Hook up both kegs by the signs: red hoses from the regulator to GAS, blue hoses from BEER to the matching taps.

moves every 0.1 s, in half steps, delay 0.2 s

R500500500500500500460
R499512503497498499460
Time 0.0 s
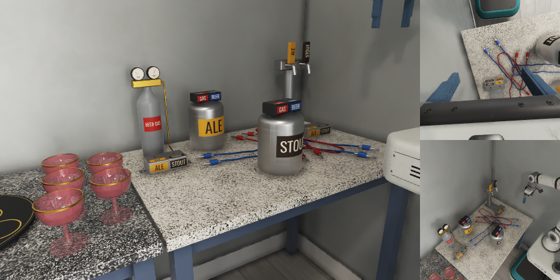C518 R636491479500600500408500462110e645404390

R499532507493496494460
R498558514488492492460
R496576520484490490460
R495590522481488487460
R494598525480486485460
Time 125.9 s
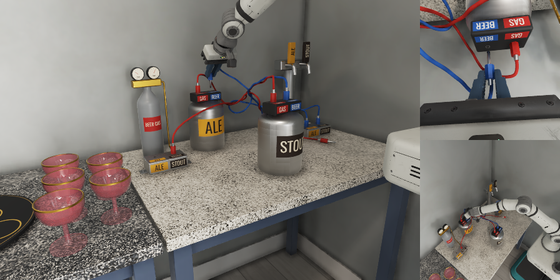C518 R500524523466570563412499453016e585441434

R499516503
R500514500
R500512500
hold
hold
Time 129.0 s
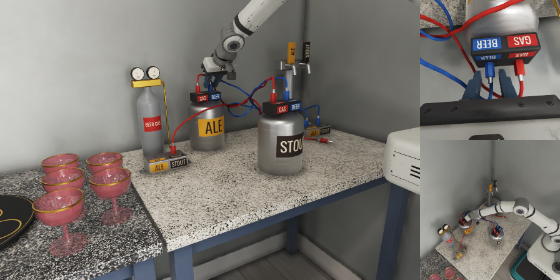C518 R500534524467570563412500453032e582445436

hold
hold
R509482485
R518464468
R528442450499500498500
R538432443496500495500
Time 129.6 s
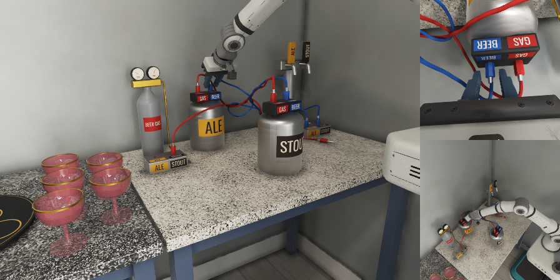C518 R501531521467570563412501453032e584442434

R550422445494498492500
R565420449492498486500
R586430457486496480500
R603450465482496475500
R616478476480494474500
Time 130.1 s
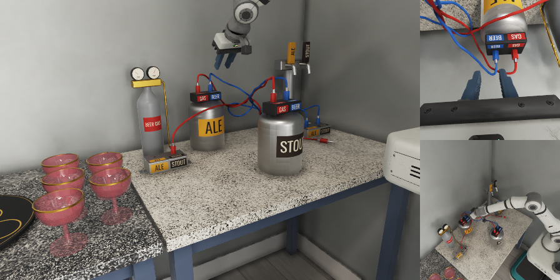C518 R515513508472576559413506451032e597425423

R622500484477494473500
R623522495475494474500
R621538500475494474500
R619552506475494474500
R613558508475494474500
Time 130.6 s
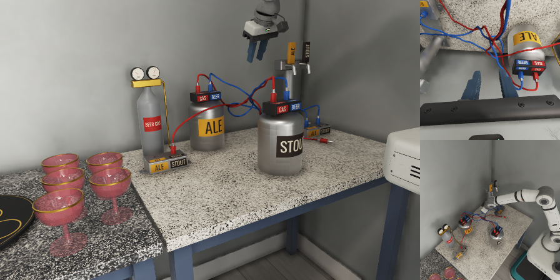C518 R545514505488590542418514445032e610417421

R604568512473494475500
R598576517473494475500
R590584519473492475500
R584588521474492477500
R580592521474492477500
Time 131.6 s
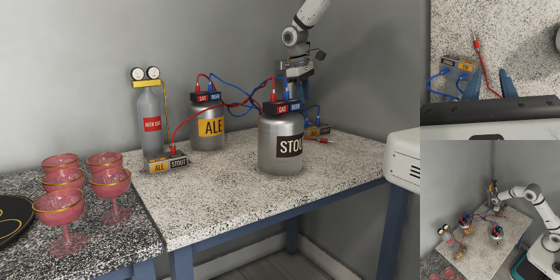C518 R590555513525597498433515427032e609438452

R557592514475492478500
R551584510476492480500
R540568506479494483500
R528552503483494488500
R513528501492496493500
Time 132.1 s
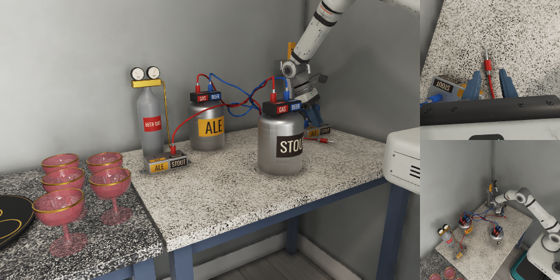C518 R604577516542588479440510420032e607460467

hold
hold
hold
hold
R506522499501498502500
R513544499501496502500
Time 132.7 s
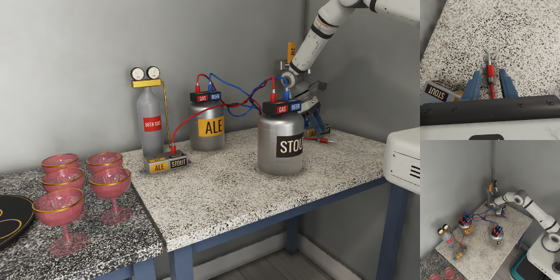C518 R606581516546586477442509419032e606465469

R514550498501496502500
R510536498
R505520498
R504512498
R500506500
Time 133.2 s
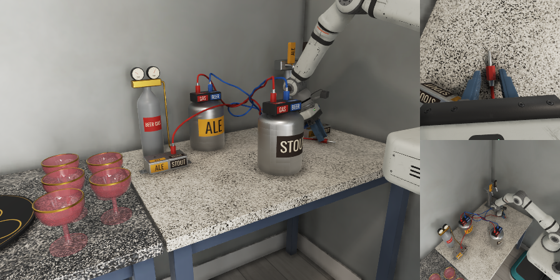C518 R608589516545587478444509418032e607469471

hold
R500502500500500500468
hold
hold
hold
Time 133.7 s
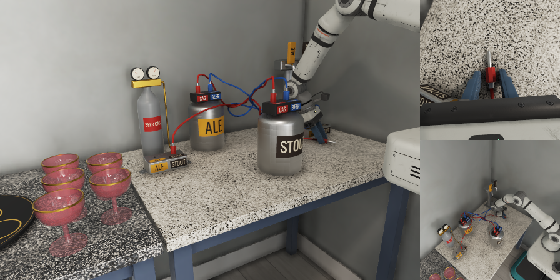C518 R608591516545587478444508418023e607470472

hold
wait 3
R500478500
R497452499501500502500
R485424500504500509500
R469412499507502516500
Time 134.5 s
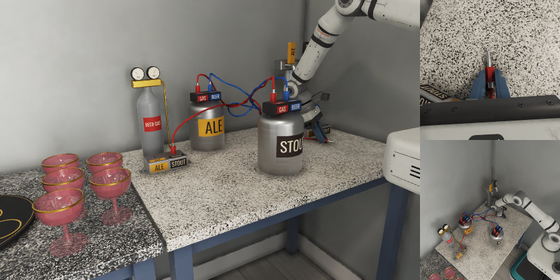C518 R608588516545587478444509418016e607467471

R447406500510502522500
R434406499512502526500
R420408499511502530500
R415410497512502532500
R410412495512502532500
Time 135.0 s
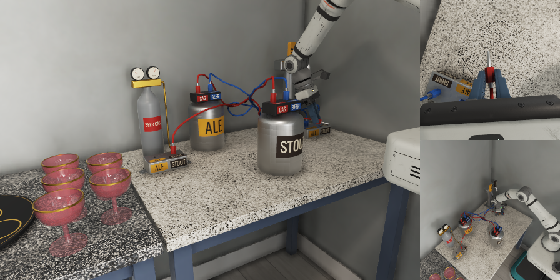C518 R597566516530594485442506419016e609447460

R408416491514502531500
R409416488514502531500
R410414486514502531500
R413414482514502531500
R411416479513502529500
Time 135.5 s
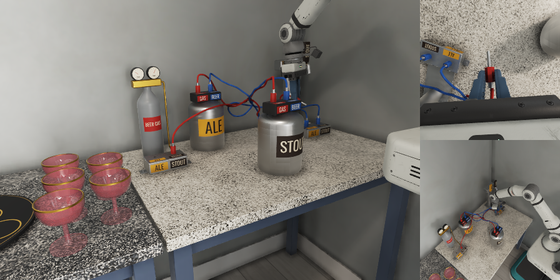C518 R574545514504600496440499420016e610433447

R410418475513502529500
R408418471514502531500
R406422468515502533500
R406428461515502533500
R402440454517502532500
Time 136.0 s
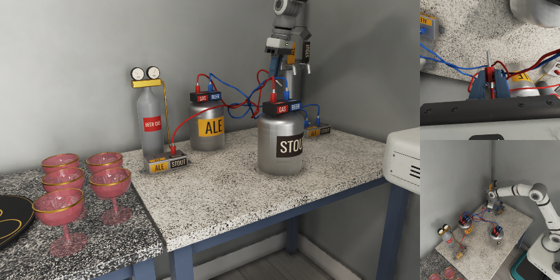C518 R551524508478597509439493421016e611423433

R399452447517502532500
R400468438518502529500
R402482433518502529500
R403500430519504529500
R404516434520506526500
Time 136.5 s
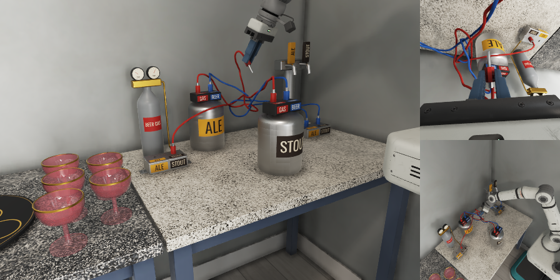C518 R527512495454586523440489421016e610417421

R406534442521506521500
R405548451520506520500
R409556460519508518500
R415560466520510515500
R417560472521512512500
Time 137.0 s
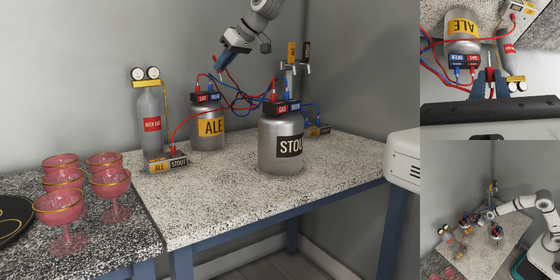C518 R503519481440570539438490422016e597422417

R422564474522514510500
R428562477520514511500
R436556480519512509500
R450544485517510508500
R462534489513508505500
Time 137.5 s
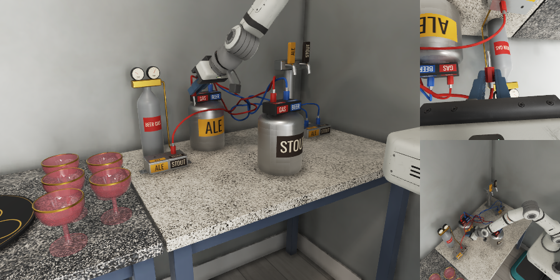C518 R484535474440556557430497429016e577437414

R480518494
R492506497503502501500
hold
hold
hold
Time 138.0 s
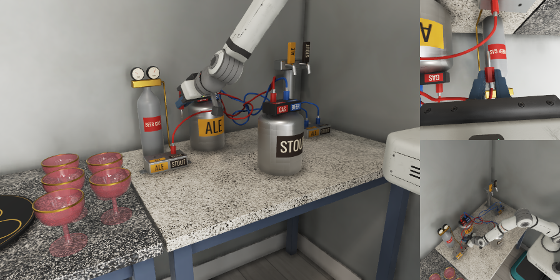C518 R477541473441550564426500432016e571443413

R487506495
R470514492
R453524484
R443530482
R436534479
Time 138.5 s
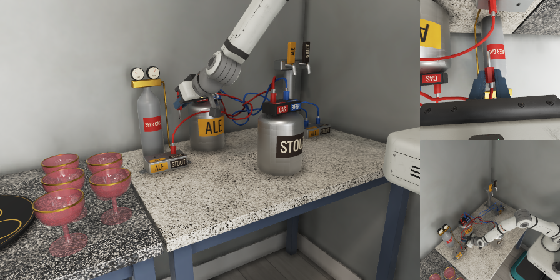C518 R474543472441550564426500433016e568447412

R434542479
R440554483
R454564490
R467566495
R476562495
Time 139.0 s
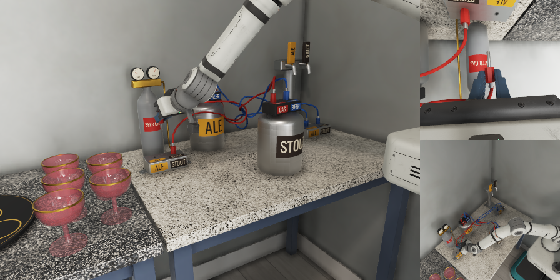C518 R459554467442550564426500433016e558463410

R485552496
R492540497
R497522499500498500500
R497508499
hold
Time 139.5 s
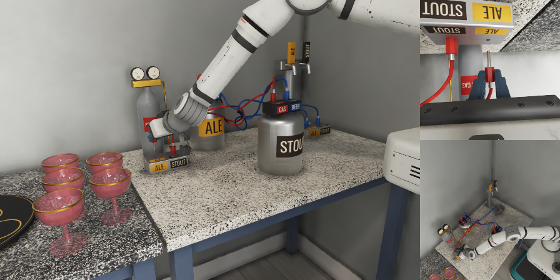C518 R454567467441550564426500433016e553474411

hold
R500500500
R500504500
R496512502502500499500
R496516502
R497518499
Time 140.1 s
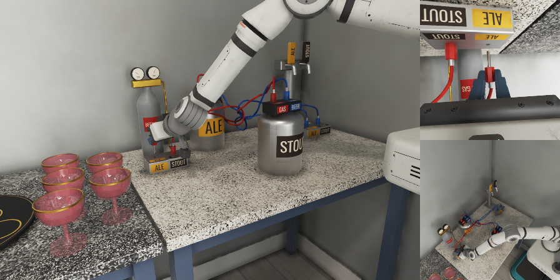C518 R454569467441550564426500432016e553475411

R498514501
R498514501
R498510501
hold
R500502500
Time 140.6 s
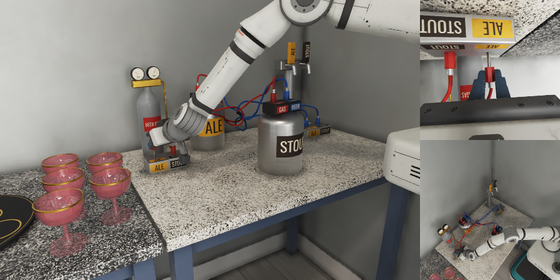C518 R454573467441549564426500433016e552478411

hold
hold
R500512500
R500524500
R499534498498498496500
R499538498495498494500
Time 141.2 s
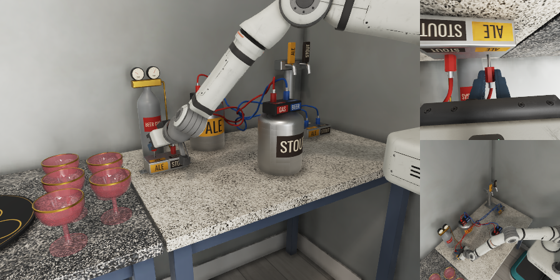C518 R454574467441549564426500433016e552480411

R500542500
R500550500
R500550500496500495500
hold
R500532500496498495500
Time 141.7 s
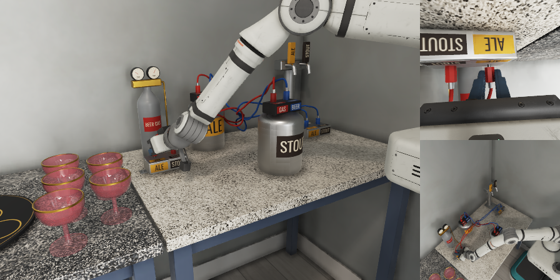C518 R454579467441549564426500432016e551484412

hold
hold
hold
R500514500496500495500
R499500498498500496500
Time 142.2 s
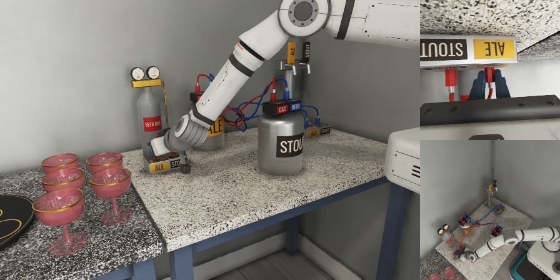C518 R454579467441548565426500432016e551484412

R499496498499498498500
hold
hold
hold
R501496497500500500517
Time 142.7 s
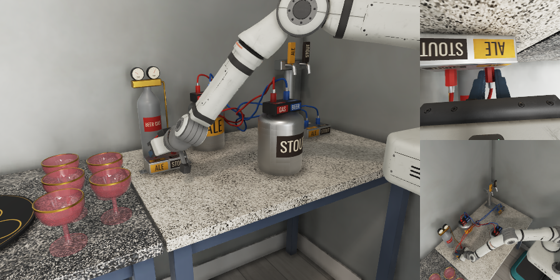C518 R454579467441549564427500432016e551483412

hold
hold
R501498502
hold
hold
hold
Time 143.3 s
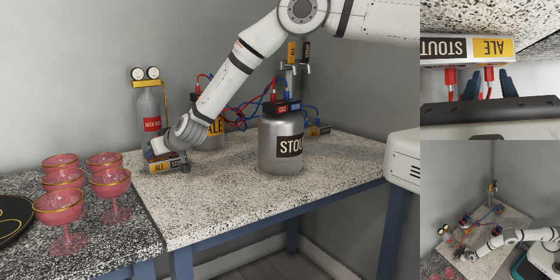C518 R454578467441549564427501432033e551483411

hold
R510492489
R522482477
R536470462
R540466453499500498528
R536462440
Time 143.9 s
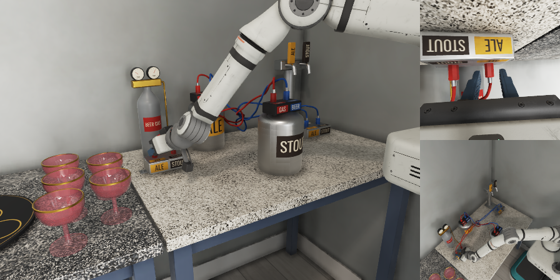C518 R457575463441549564427500432033e552477409

R526462431
R514466428
R503472433
R497478444
R496484458
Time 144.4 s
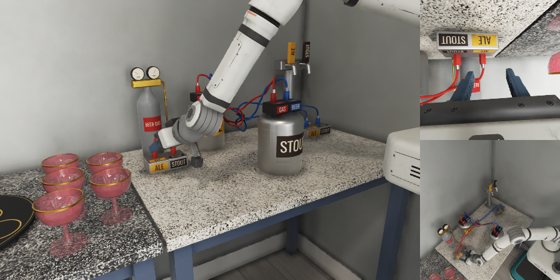C518 R463566447441549564427501432061e555464400

R498492477
hold
hold
hold
hold
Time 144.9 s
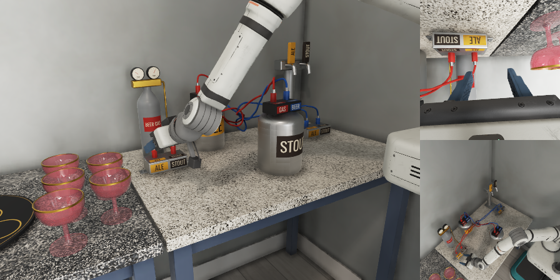C518 R462564441441549564427501432061e555462396

hold
hold
hold
hold
hold
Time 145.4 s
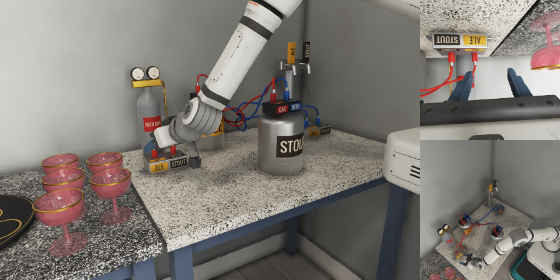C518 R462564441441549564427501432061e555462396

hold
hold
hold
hold
hold
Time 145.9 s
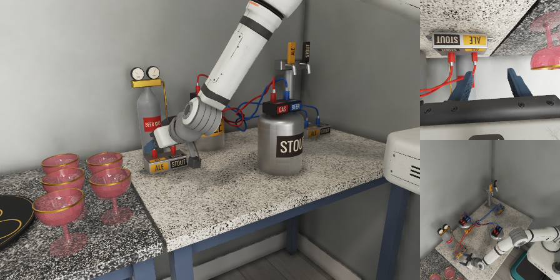C518 R462564441441549564427501432061e555462396

done
